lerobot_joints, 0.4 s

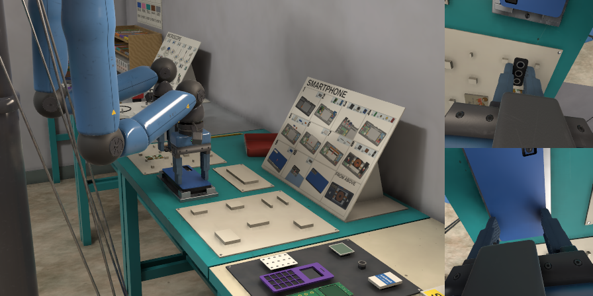R joints -32 -6 111 0 -105 -58, 349 -51 42, 0 -1 -100, 100 0 0, 64. L joints -12 -11 121 0 -110 -78, 350 158 67, 0 0 -100, -100 0 0, 19. Torso joints 702. Base. Camera -170 -1396 585, 39 87 -31, 91 -41 0
{"right_j1.pos": -31.8, "right_j2.pos": -5.9, "right_j3.pos": 111.1, "right_j4.pos": -0.4, "right_j5.pos": -105.3, "right_j6.pos": -58.4, "right_grip.pos": 69, "left_j1.pos": -12.0, "left_j2.pos": -11.4, "left_j3.pos": 120.9, "left_j4.pos": 0.1, "left_j5.pos": -109.6, "left_j6.pos": -78.1, "left_grip.pos": 20, "t1.pos": 702.3, "forward.pos": 0.0, "left.pos": 0.0, "turn_left.pos": 0.0}

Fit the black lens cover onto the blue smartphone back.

{"right_j1.pos": -33.5, "right_j2.pos": -4.7, "right_j3.pos": 110.1, "right_j4.pos": -0.4, "right_j5.pos": -105.4, "right_j6.pos": -56.7, "right_grip.pos": 60, "left_j1.pos": -11.9, "left_j2.pos": -11.4, "left_j3.pos": 120.9, "left_j4.pos": 0.1, "left_j5.pos": -109.6, "left_j6.pos": -78.2, "left_grip.pos": 18, "t1.pos": 702.3, "forward.pos": 0.2, "left.pos": 0.1, "turn_left.pos": 0.0}
